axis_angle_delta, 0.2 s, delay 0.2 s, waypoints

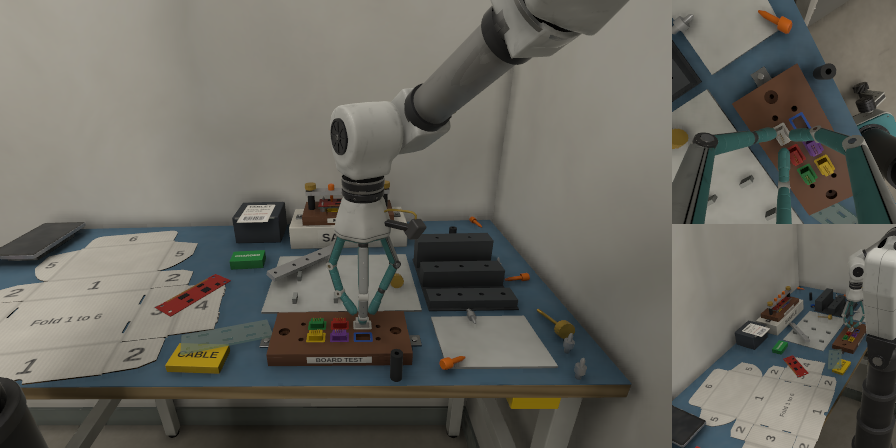R 287 -412 50, 2 1 -100, -55 84 0, 19, tips 0 -18 200, 12 7 199, -14 8 200. Base. Camera -220 -435 435, 91 11 -41, 10 -99 -4

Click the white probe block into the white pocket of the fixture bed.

position: 0.3 0.1 -0.5; rotation: -0.59 0.81 -0.01 0.9; gripper: 1.1; thumb: 0.0 0.5 0.0; index: -0.4 -0.2 0.0; middle: 0.4 -0.2 0.0
base: 0.0 0.0 0.0
